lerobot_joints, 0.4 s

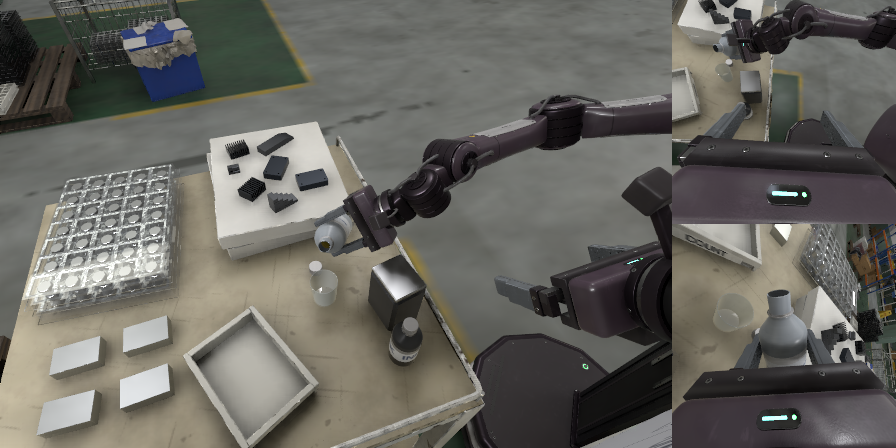R joints 71 -4 -72 61 -34 -46 -150, 684 189 115, 73 33 -59, 68 -27 68, 58. L joints 72 112 -28 133 -66 50 -81, 349 277 333, 41 -55 -73, -73 -68 11, 110. Torso joints 682. Camera 461 596 683, 30 -58 -75, -89 -45 -1
{"right_j1.pos": 70.8, "right_j2.pos": -3.7, "right_j3.pos": -71.8, "right_j4.pos": 61.2, "right_j5.pos": -33.5, "right_j6.pos": -46.0, "right_j7.pos": -149.7, "right_grip.pos": 53, "left_j1.pos": 72.0, "left_j2.pos": 112.0, "left_j3.pos": -28.3, "left_j4.pos": 132.8, "left_j5.pos": -66.3, "left_j6.pos": 49.8, "left_j7.pos": -81.1, "left_grip.pos": 100, "t1.pos": 681.8}

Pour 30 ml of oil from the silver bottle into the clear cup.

{"right_j1.pos": 70.8, "right_j2.pos": -3.6, "right_j3.pos": -71.7, "right_j4.pos": 61.6, "right_j5.pos": -33.7, "right_j6.pos": -46.2, "right_j7.pos": -149.6, "right_grip.pos": 44, "left_j1.pos": 72.1, "left_j2.pos": 112.1, "left_j3.pos": -28.4, "left_j4.pos": 132.8, "left_j5.pos": -66.2, "left_j6.pos": 49.8, "left_j7.pos": -81.1, "left_grip.pos": 100, "t1.pos": 681.8}
